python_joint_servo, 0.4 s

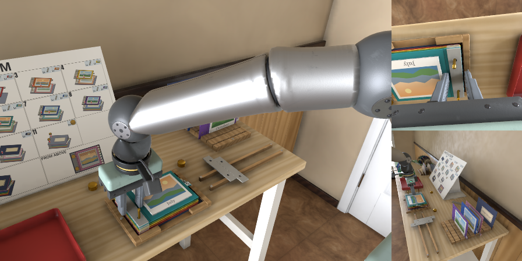R joints -67 53 -33 73 25 56 34, 496 474 44, 14 0 -99, 1 100 0, 28. Torso joints 449. Camera 51 685 536, 65 -54 -53, -61 -79 6
arm.servo_j([-1.165, 0.927, -0.581, 1.272, 0.430, 0.974, 0.589])
arm.gripper.move(0.028)
torso.move(0.449)

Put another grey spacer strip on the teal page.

arm.servo_j([-1.154, 0.862, -0.584, 1.283, 0.400, 1.008, 0.548])
